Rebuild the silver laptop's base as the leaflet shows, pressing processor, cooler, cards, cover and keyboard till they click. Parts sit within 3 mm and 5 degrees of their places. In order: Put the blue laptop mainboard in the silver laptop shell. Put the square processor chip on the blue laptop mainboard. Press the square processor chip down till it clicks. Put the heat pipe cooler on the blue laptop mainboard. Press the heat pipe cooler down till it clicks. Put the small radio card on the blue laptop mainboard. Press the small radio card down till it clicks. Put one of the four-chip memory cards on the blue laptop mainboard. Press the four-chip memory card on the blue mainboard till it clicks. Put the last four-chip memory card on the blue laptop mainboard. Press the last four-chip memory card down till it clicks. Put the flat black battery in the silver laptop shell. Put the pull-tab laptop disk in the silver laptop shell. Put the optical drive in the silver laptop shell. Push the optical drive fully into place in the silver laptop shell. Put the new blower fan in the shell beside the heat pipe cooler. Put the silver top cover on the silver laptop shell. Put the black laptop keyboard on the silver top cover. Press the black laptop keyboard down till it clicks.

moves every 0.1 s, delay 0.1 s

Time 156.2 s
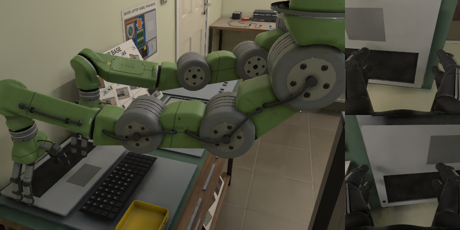C528 R434630450496599490463489408124t518430646i518570647m482570647r482430647e514574457 L411630406504599510463511408124t519570647i518430647m482430647r482570647e483576382

R503516505 L503517498
R501513501 L502513499
R500508497 L502508502
R498504494 L503503504
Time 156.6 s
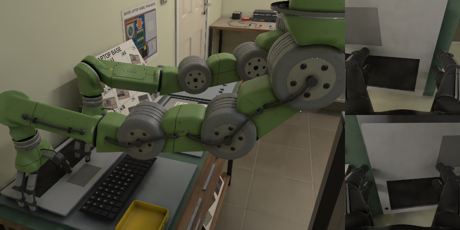C528 R435636451496599490463489408124t518430646i518570647m482570647r482430647e514576458 L412636406504599511463511408124t519570647i518430647m482430647r482570647e484579382

R498501492 L503501505
R498500493 L502500504
R499500495 L502500502
R499500496500500500500t500503501 Lr500497501
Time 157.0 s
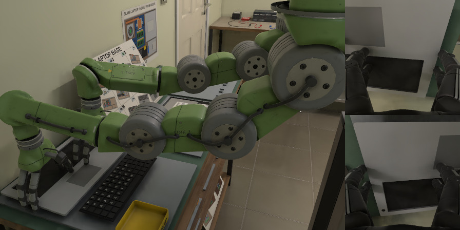C528 R434636449496599490463489408126t518427645i518570647m482570647r482427645e513575457 L412636407504599510463511408126t519573646i518430647m482430647r482573646e485579383

Rt500504502r500505502 Lt500496501r500496501
R500498497t500505502 L501499500t500495501r500495502
R500496497t500506502r500506502 L501496500
R500492497t500507502r500507502 L501493501t500494501r500494502
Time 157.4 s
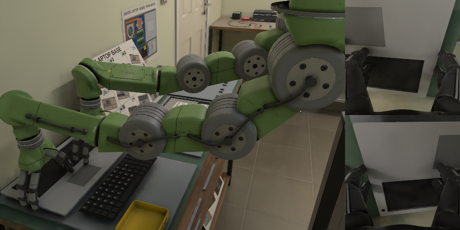C528 R434636449496599490463489408126t518427646i518570647m482570647r482427646e513575457 L412635407504599510463511408126t519573646i518430647m482430647r482573646e485579383

R500488497 L502489501r500493502
R501485497t500507502r500508503 L502486501t500493502
R501484497 L502485501r500492502
R500486496500500500500t500508502r500508503 L502487501t500493502
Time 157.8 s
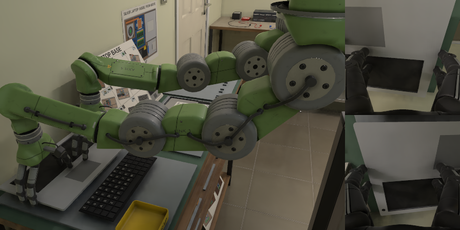C528 R434630450496599490463489408126t518428646i518570647m482570647r482428646e513573457 L412630407504599510463511408126t519572646i518430647m482430647r482572646e485577383

R499491496 L502492501t500492502r500492502
Rr500509502
Rt500508503 Lt500492503
Rt500509503 Lr500491503
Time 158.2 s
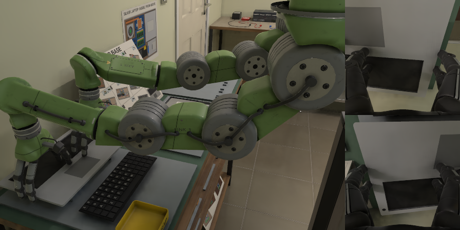C528 R434628450496599490463490408126t518429646i518570647m482570647r482429646e513572457 L412628407504599510463511408125t518571646i518430647m482430647r482572646e484576383

R504499494r500509503 L505499500t500492503
R515498491r500509503 L516498497t500491503
R527498486r500509503 L529498493
R539497482t500509502 L542498488r500491503
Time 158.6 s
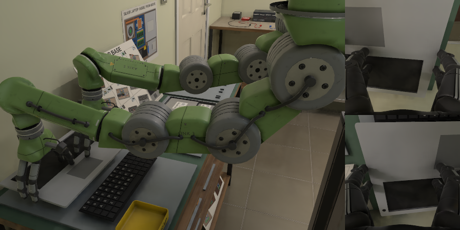C528 R440628448496599490463490408125t518429647i518570647m482570647r482429646e518578456 L418628405503599510463511408125t518571647i518430647m482430647r482571646e490580381

R548496479r500510503 L551498485t500491502r500490503
R554496479 L556498485
R556497483 L558498491t500491502
R556498497 L557499504t500491502
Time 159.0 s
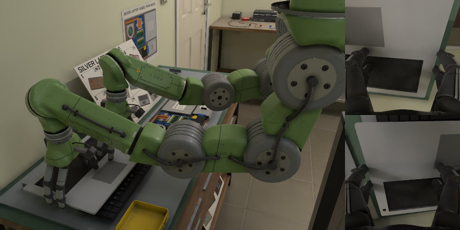C528 R461627442495599491463489408124t518430647i518570647m482570647r482430647e536591454 L439627399502599510463510408125t518571647i518430647m482430647r482571646e509589377

R551498513 L553499520r500490503
R541498530t500509502 L543499537t500490502
R531499542 L534500550
R524500549 L527501556
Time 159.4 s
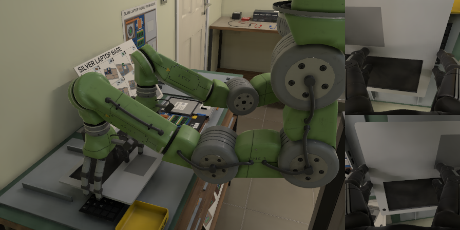C528 R479626454495599490463489408125t519430646i518570647m482570647r482429647e553594460 L457626412503599510463510408125t518571646i518430647m482430647r482571647e522592379

R521500550 L524501557
R521499551r500510502 L523500557r500489503
R521499551 L524500558
R521500551r500510502 L525499558
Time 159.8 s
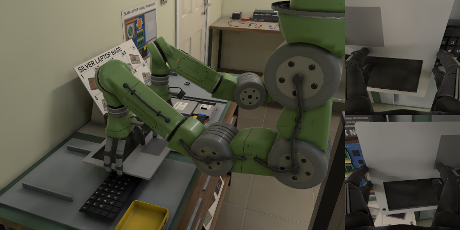C528 R488626477496599490463489408124t519430646i518570647m482570647r482429646e560592466 L466627435504600509463510408124t518570646i518430647m482430647r482570647e523593388

R521500551 L525499558
R521499551t500510502r500511503e511482514 L524499558t500490503
R521499551 L524499557
R521499551 L525498557
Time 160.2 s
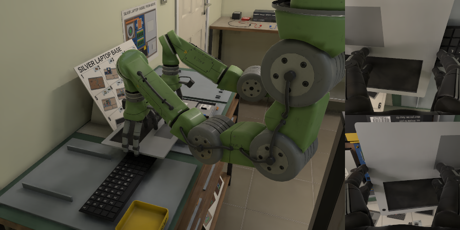C528 R497626501496599490463489408124t519430646i518570647m482570647r482429646e564587472 L475627458504600509463510408124t518570647i518430647m482430647r482570647e522594400

R522500550 L527500556
R526501547500499500500 L531499554r500489502
R532503542t500510503 L536501548502499500500
R534503533 L540502538
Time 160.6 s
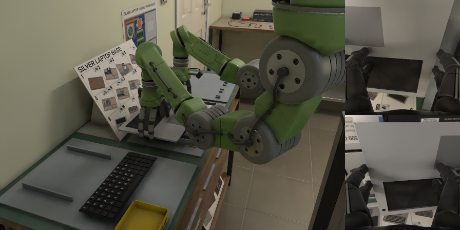C528 R508627522496599490463489408124t519430646i518570647m482570647r482429646e567585479 L486628480504600509464510407124t518570647i518430647m482430647r482570646e523594413

R533503523500499500500 L539502529502499500500
R527503513r500512504e509505504 L532501519
R518503506500499500500e506507503 L523501512
R508502500 L513500506
